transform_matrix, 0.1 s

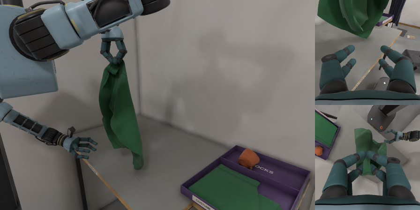R 353 -64 550, 0 0 -100, -57 82 0, 0, tips 19 -10 128, 19 5 128, -19 9 129, -19 -10 130. L 259 85 115, 58 -75 -31, -79 -61 0, 56, tips 18 37 131, 19 -36 131, -19 -37 131, -19 36 131. Base. Camera -54 -747 574, 66 70 -27, 72 -69 -3
right matrix: -0.821 -0.570 -0.002 0.353 -0.570 0.821 -0.005 -0.064 0.005 -0.002 -1.000 0.550; gripper: 0.000; thumb: 0.019 -0.010 0.128; index: 0.019 0.005 0.128; middle: -0.019 0.009 0.129; ring: -0.019 -0.010 0.130
left matrix: 0.188 -0.792 0.581 0.259 -0.250 -0.611 -0.751 0.085 0.950 -0.005 -0.313 0.115; gripper: 0.056; thumb: 0.018 0.037 0.131; index: 0.019 -0.036 0.131; middle: -0.019 -0.037 0.131; ring: -0.019 0.036 0.131
base: 0.000 0.000 0.000

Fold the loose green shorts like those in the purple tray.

right matrix: -0.822 -0.570 0.000 0.353 -0.570 0.822 -0.003 -0.064 0.002 -0.003 -1.000 0.551; gripper: 0.001; thumb: 0.018 0.003 0.122; index: 0.019 -0.013 0.117; middle: -0.019 -0.015 0.116; ring: -0.019 0.014 0.116
left ring: -0.019 0.037 0.131
